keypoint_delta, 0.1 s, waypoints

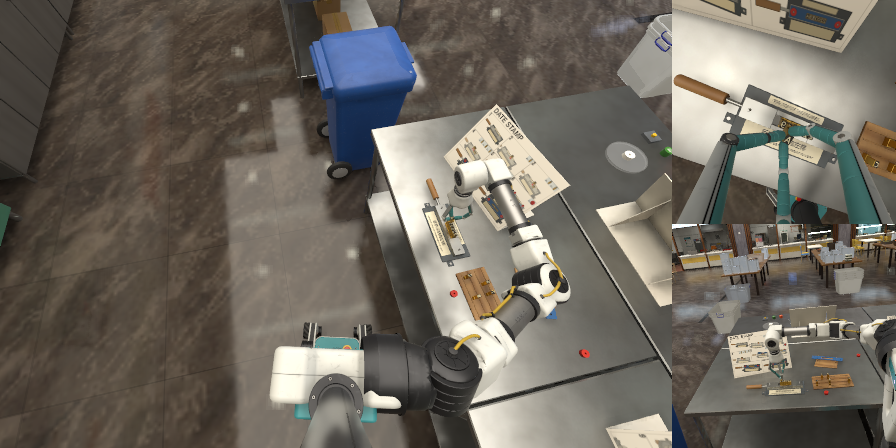R 447 1042 515, 16 99 1, 9 0 -100, 8, tips 0 -4 198, 13 7 199, -11 6 199. Base. Camera 1997, -1 91 42, 100 1 0

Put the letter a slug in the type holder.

R494530531506500484508498501t500505498i490496496m511496496 B500500500
